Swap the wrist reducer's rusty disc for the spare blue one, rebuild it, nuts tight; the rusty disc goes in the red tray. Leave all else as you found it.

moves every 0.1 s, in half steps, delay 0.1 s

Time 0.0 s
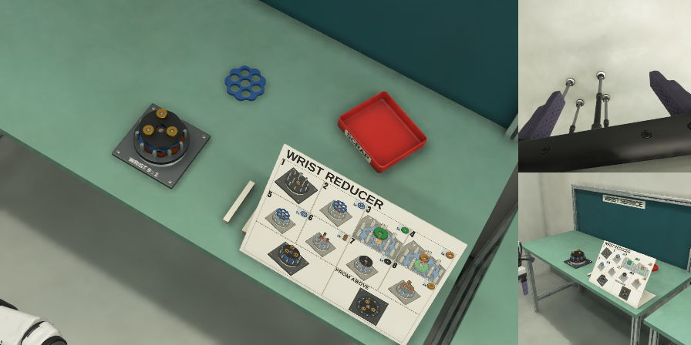C562 R472904321499600500591500458110e405880371

hold
R486500513e473486507
R464502534501502498500e434470515
R440502552e396454517
R424502564500504500500e370446512
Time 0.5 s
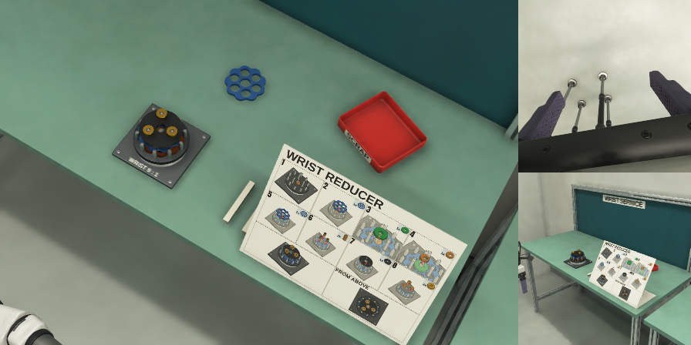C562 R467904326500600500590500457110e398877373

R416502570500504500500e363452502
R412502571500504500500e361460491
R411502569500504500500e373480486
R410502564499504502500e384498483
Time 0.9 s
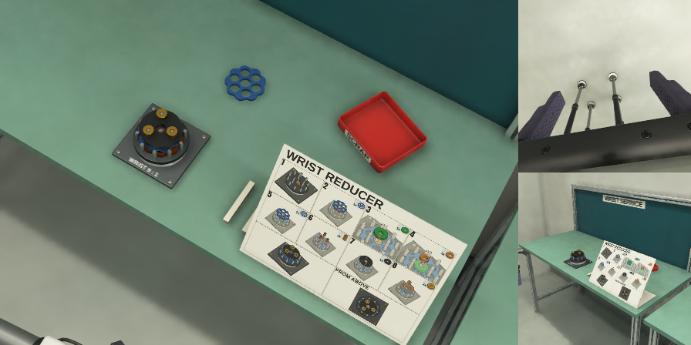C562 R448905341501600500589499454110e369867373

R407504559e385496473
R404504556501504502500e387502467
R403502552502504501500e387500457
R401504550500504500500e392502447
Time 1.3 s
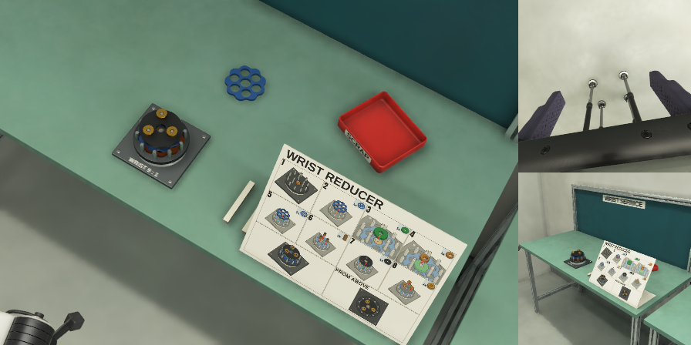C562 R428905354500600500587500452110e343867368

R398504547e398508443
R395504542499504502500e402502434
R394504537501504502500e408500427
R394504531e415496418
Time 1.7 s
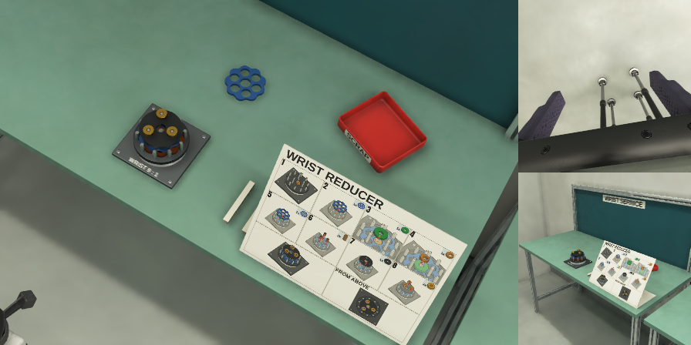C562 R406906364501600500586499449110e320868355

R393502529499502502500e423504419
R392502524499504502500e432502415
R390504522500504500500e438504410
R389504517502504501500e444518416
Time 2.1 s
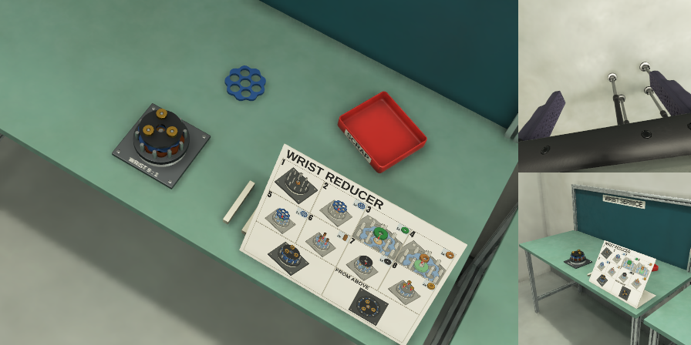C562 R382907370500600500585499447110e303868337

R401502514e458524433
R420502511499502502500e471500438
R450502507e486480453
R479500502
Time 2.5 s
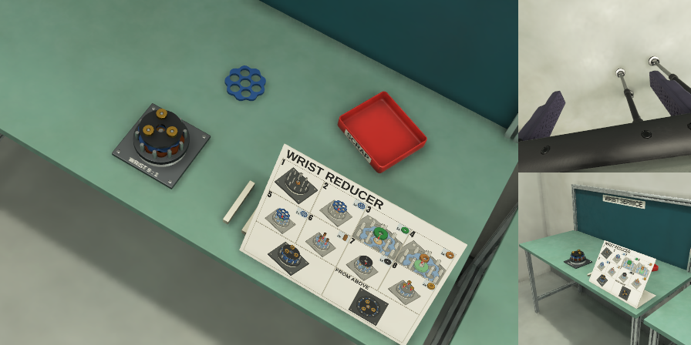C562 R363907373501600500584499445110e293871321

hold
hold
hold
B502500500
B507499499
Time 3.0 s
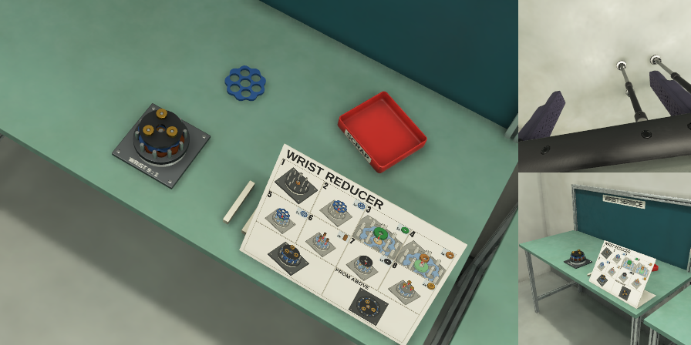C562 R362907373500600500584500445110e292869318

B513497499
B520496498
B527494498
B534493497
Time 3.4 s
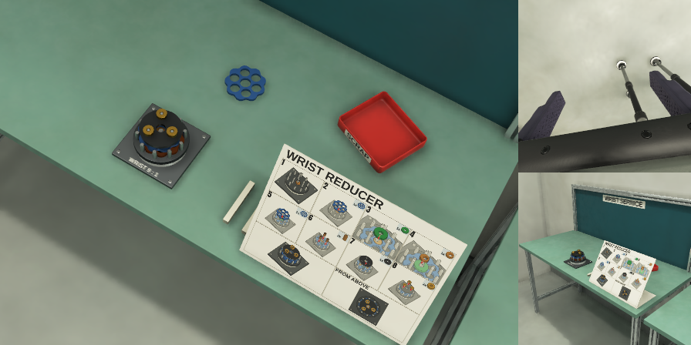C562 R365907377500600500583500445110e296869322

R502502501 B539492496
B545491496
B550490496
B554489495
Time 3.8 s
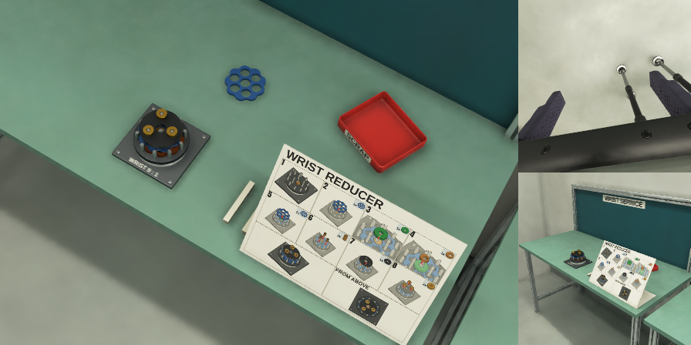C562 R375908388500600500583500444110e307869337

B558488494
B562487494
B565487494
B567486494
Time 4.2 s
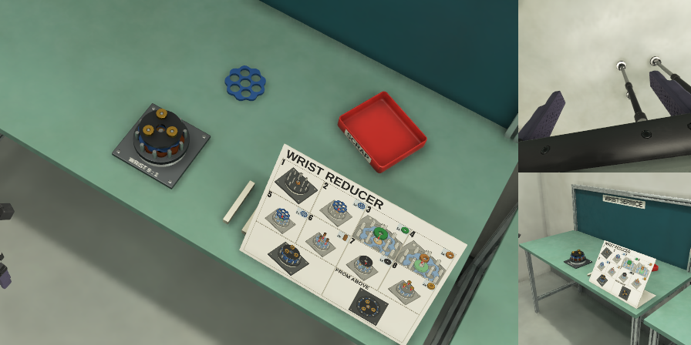C562 R395907411500600500582500443110e324869358

B569486494
B571485494
B571485494
B571485493
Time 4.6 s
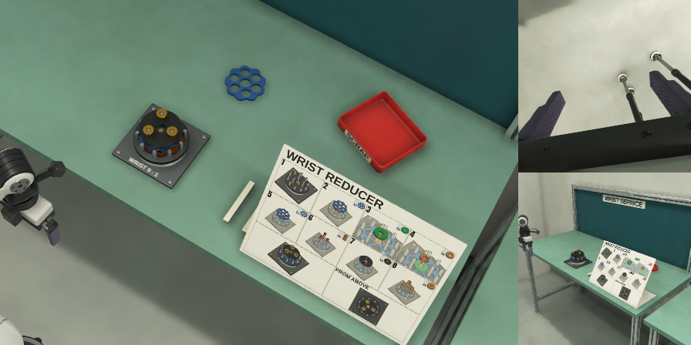C562 R416907434500600500581500441110e344869383

B570486493
B569486494
B567487494
B564487494
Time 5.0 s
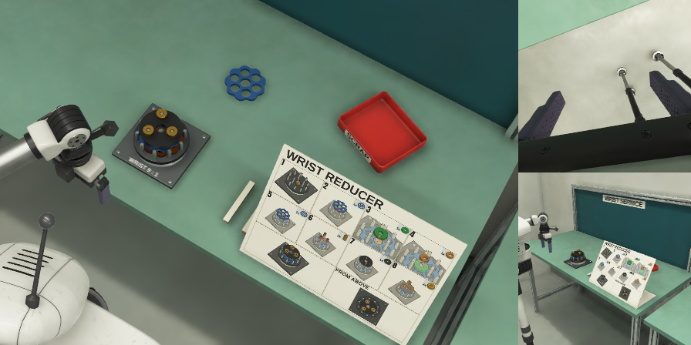C562 R439908458500600500580500440110e366869408

B560487494
B556488495
B552490496
B548491496
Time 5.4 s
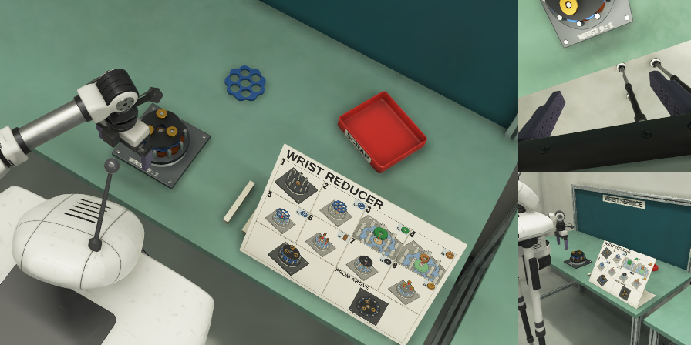C562 R459908479500600500579500438110e385869430

B543491496
B537492496
B530494497
B524495498
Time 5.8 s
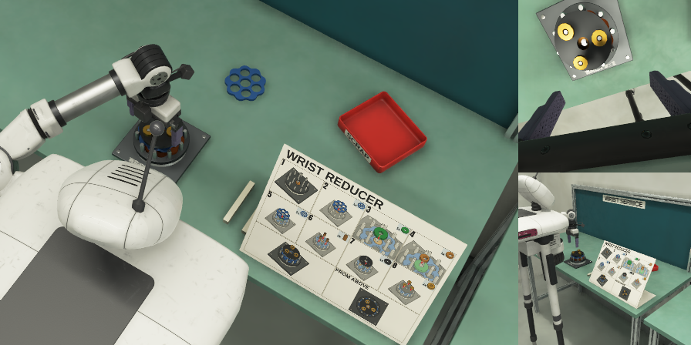C562 R474908493500600500578500437110e399869445

B517496499
B511498499
hold
hold
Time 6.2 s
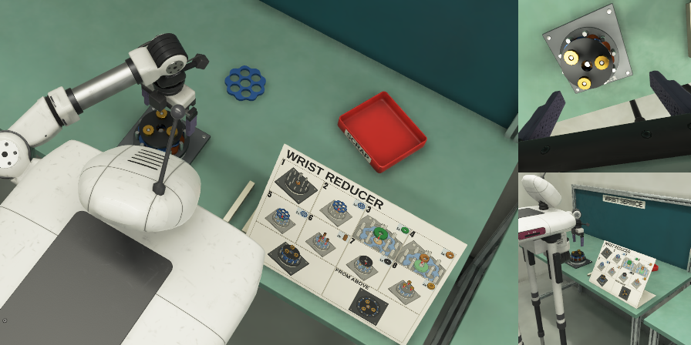C562 R480908499500600500578500437110e405869451

hold
hold
hold
hold
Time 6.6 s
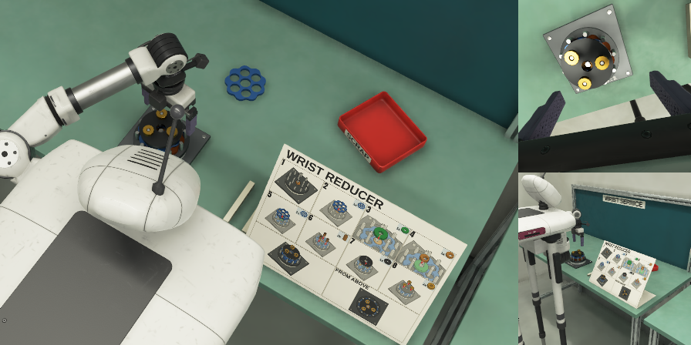C562 R480908499500600500578500437110e405869451

hold
R503532505500508500460
R504564509498514499460
R503574511498516501460
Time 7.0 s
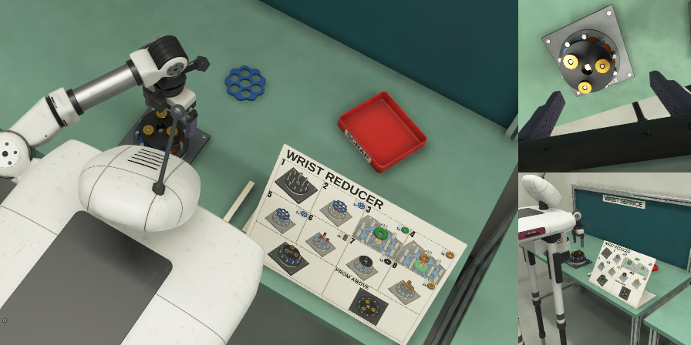C562 R480910499500600500576500435110e405871452

R504564509500516500500
R505538505500510500460
R502512501500504500460
R500500500502500501460
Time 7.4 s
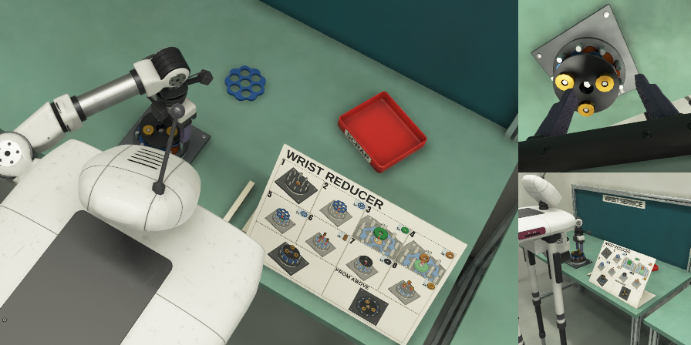C562 R481923501500600498569499427068e404879455

R500498500502500501473
R500500500500500500500
hold
hold
hold
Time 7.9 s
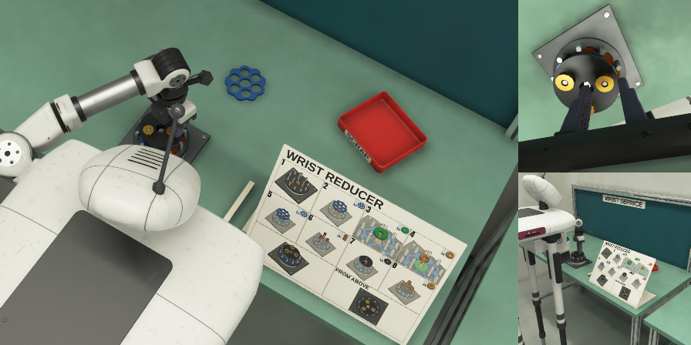C562 R481923501500600499569500427034e404879455

R500510500
R500522500
R500524500
R500520500
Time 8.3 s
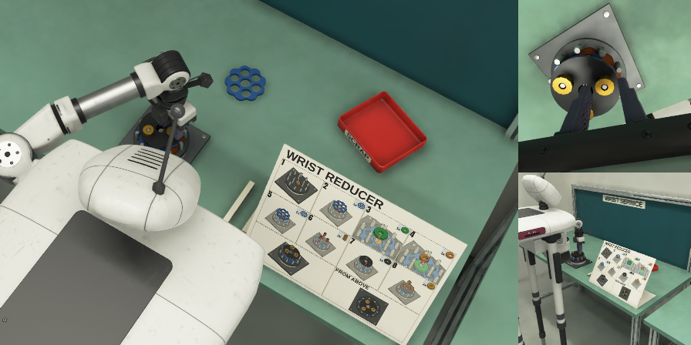C562 R481926501500600499569500427034e404880455

R500516500
R500510500
hold
R498502499
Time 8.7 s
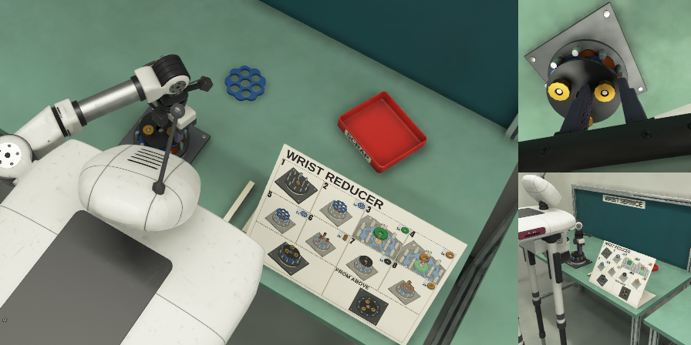C562 R481929501500600499569499427034e404882455

R500502500500500500466
R500500500
hold
hold
hold
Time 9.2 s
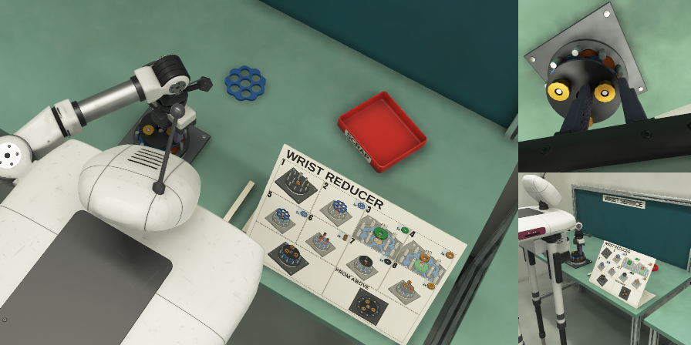C562 R481929501500600499569499427034e404882455

hold
hold
hold
R500500500500464500500e500480494
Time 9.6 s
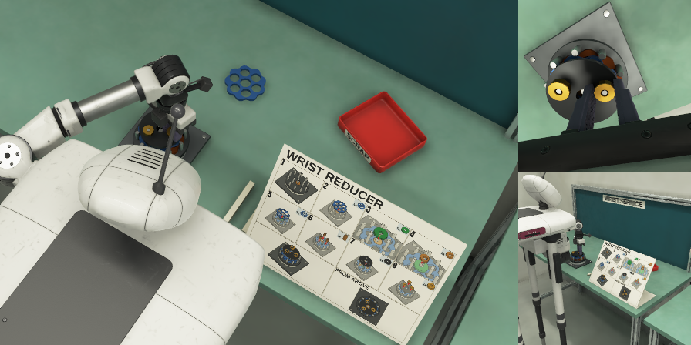C562 R481929501500600499569499427024e404882455

R500500500500424500500
R500500500500402500500
R500500500500394500500
R500500500500390500500
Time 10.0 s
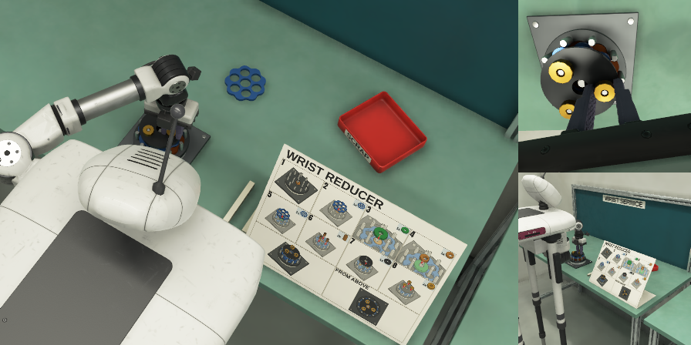C562 R481929501500600499597500475024e404877453

R500500500500388500500
R500500500500388500500
R500500500500390500500
R500500500500390500500
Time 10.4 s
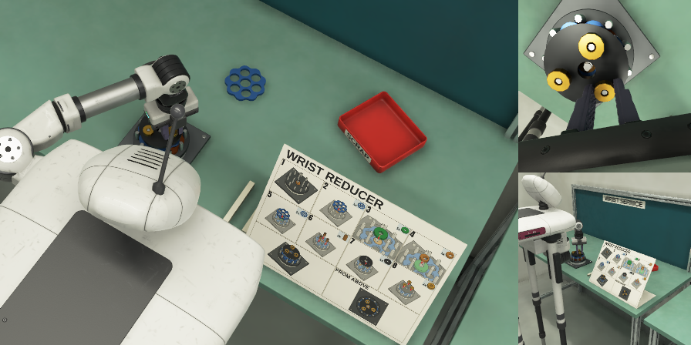C562 R481929501500600499583500555024e405869451

R500500500500390500500e503488497
R500500500500390500500
R500500500500390500500e499504502
R500500500500390500500e501502502
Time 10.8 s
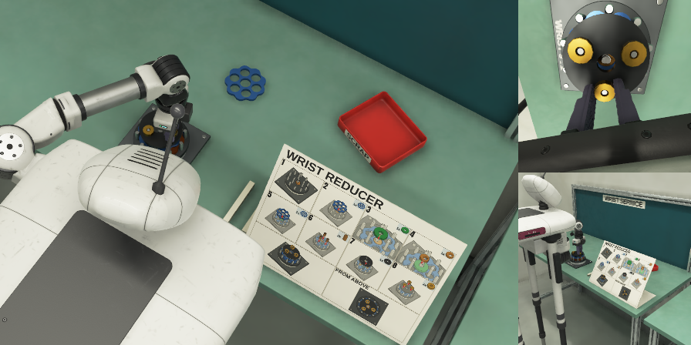C562 R481929501500600499516501599024e406864450

R500500500500390500500e500500500
R500500500500388500500e502498501
R500500500500388500500e504496501
R500500500500390500500e499504502
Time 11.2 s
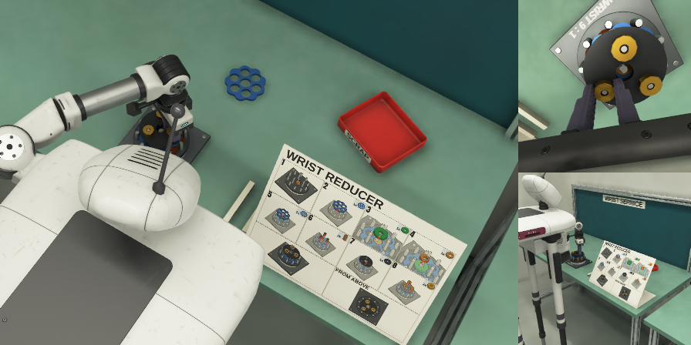C562 R481929501500600499437501578024e406865450

R500500500500390500500e500500500
R500500500500390500500e499506502
R500500500500390500500e504496501
R500500500500388500500e499504502
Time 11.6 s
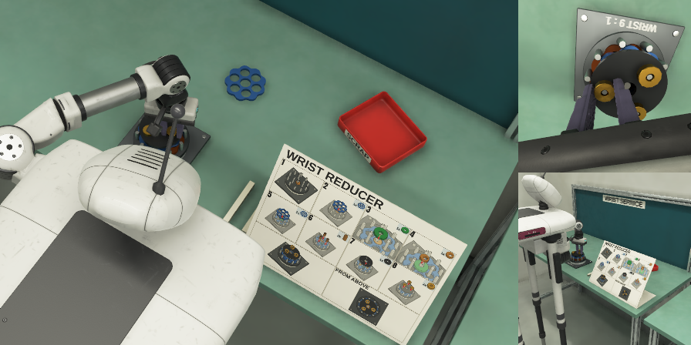C562 R481929501500600499400500507024e406865450

R500500500500388500500e502498501
R500500500500390500500e503500503
R500500500500392500500e500500500
R500500500500398500500e502492499
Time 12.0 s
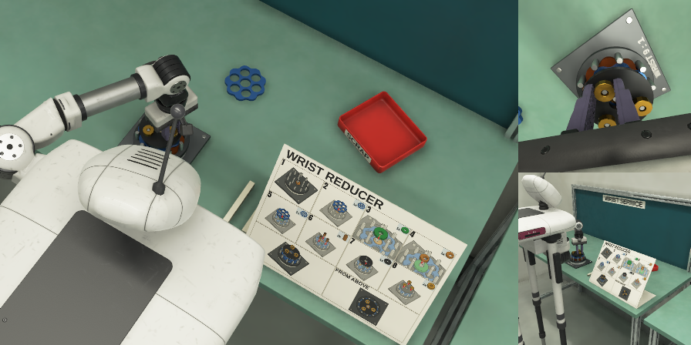C562 R481929501500600499428500431024e406865450

R500500500500412500510e499504502
R500500500500448500507e496518505
R500500500500482500500
hold
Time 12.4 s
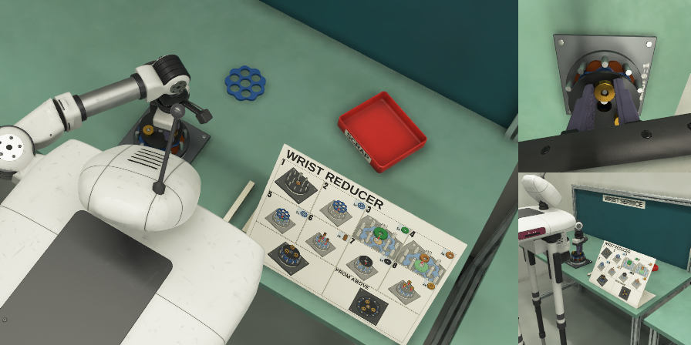C562 R481929501500600499471499404027e406866450

R500500500500506500500
R500500500500540500500
R500500500500578500500
R500500500500602500500
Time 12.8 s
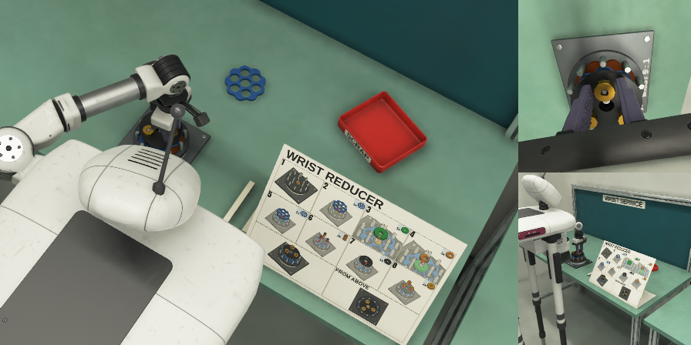C562 R481929501500600499453499412031e405868451

R500500500500612500500
R500500500500616500500e494546513
R500502500500618500500
R500502500500618500500
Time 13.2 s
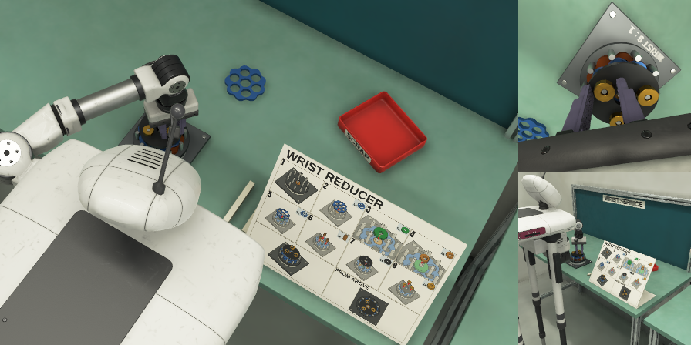C562 R481929501500600499403500476031e404876453

R500500500500618500500
R500500500500618500500e502518507
R500500500500618500500e503500503
R500500500500618500500
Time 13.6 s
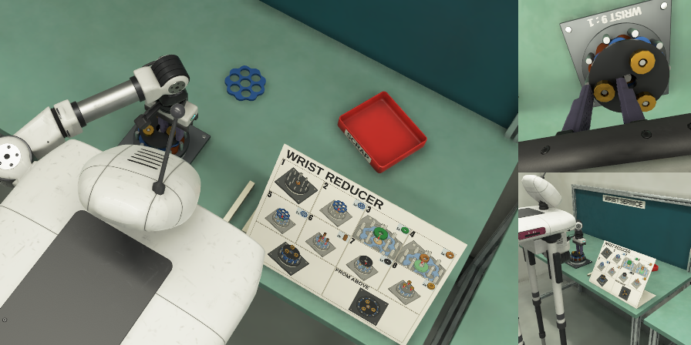C562 R481929501500600499420501561031e404883455

R500500500500618500500e500498500
R500500500500620500500e501492498
R500500500500620500500
R500500500500618500500e502496501
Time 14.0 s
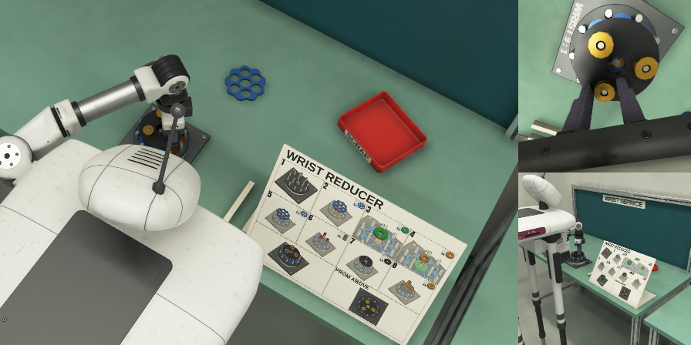C562 R481929501500600499498501600031e404882455

R500500500500618500500e501490498
R500500500500618500500
R500500500500618500500e502496501
R500500500500618500500e501494498
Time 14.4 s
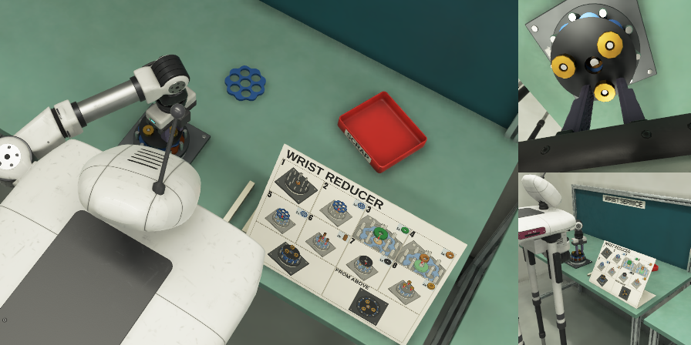C562 R481929501500600499576500565031e404883455

R500500500500616500500
R500500500500608500500e502496501
R500500500500594500469e501482496
R500500500500556500500
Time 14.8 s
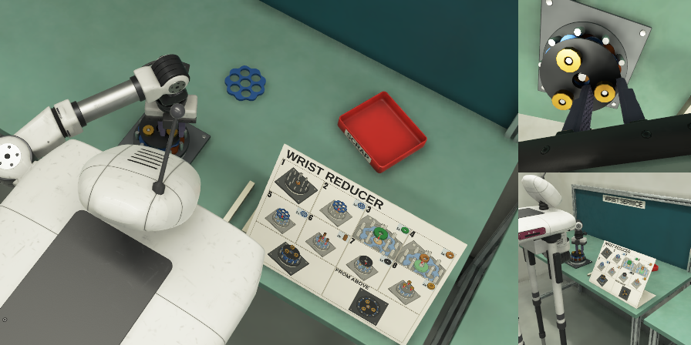C562 R481929501500600499599500488031e404883455

R500500500500520500500
hold
hold
hold
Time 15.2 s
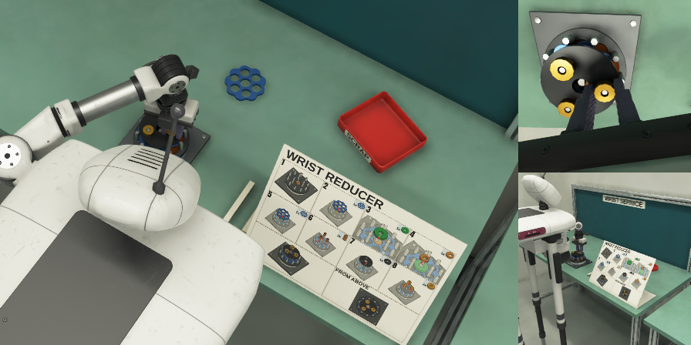C562 R481929501500600499596500471024e404882455

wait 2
R500500500500460500500
R500500500500418500500
R500500500500396500500
R500500500500388500500
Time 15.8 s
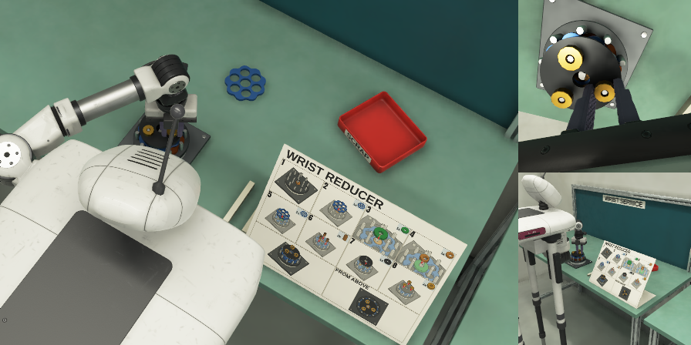C562 R481929501500600499599500510024e404880454

R500500500500384500500
R500500500500382500500
R500500500500382500500e508452488
R502500501500382500500
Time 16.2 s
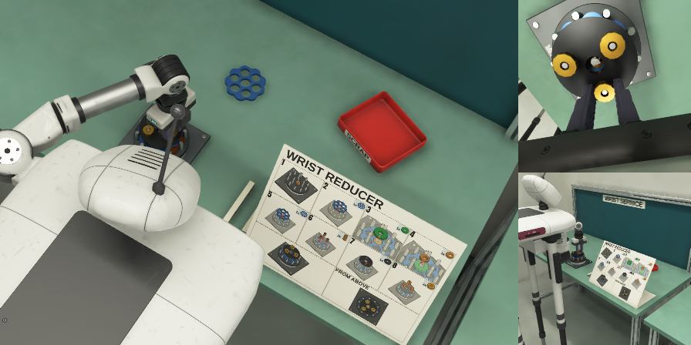C562 R481929501500600499556500583024e404872452

R502500501500382500500e508470494
R502500501500382500500e502492499
R502500501500382500500e502490499
R502500501500382500500e500498500
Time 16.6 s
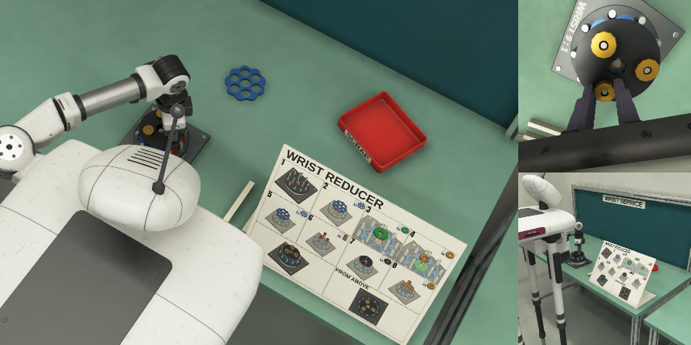C562 R481929501500600499471501596024e406865450

R502500501500380500500e502498501
R502500501500380500500e499508504
R502500501500382500500e501500502
R501500502500382500500e498504501
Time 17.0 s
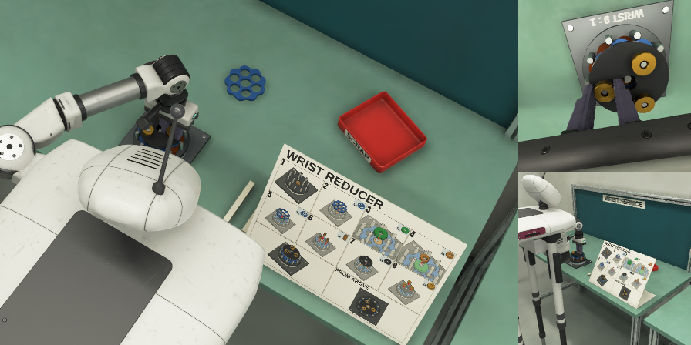C562 R481929501500600499407500537024e406865450

R501500502500382500500e501494498
R501500502500382500500e499504502
R499500502500382500500e500498500
R499500502500384500500e498508501
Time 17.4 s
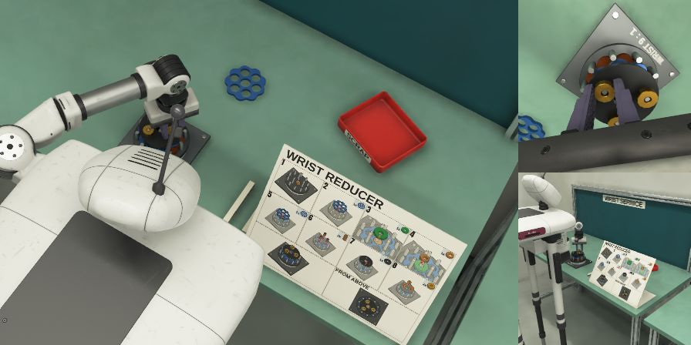C562 R481929501500600499413500452024e406865450

R499500502500392500500e500500500
R499500502500406500510
R500500500500444500507
R500500500500480500500
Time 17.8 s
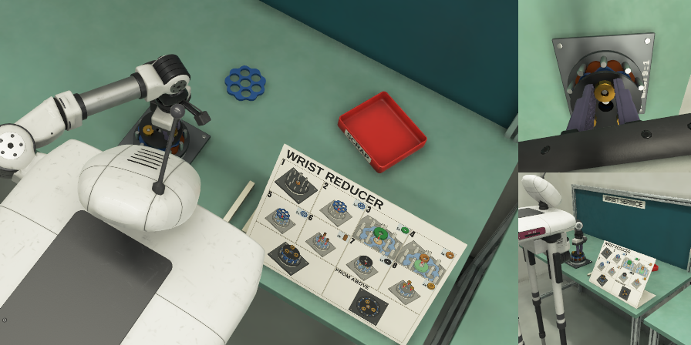C562 R481929501500600499468499405024e406863450

hold
hold
hold
R500500500500506500500
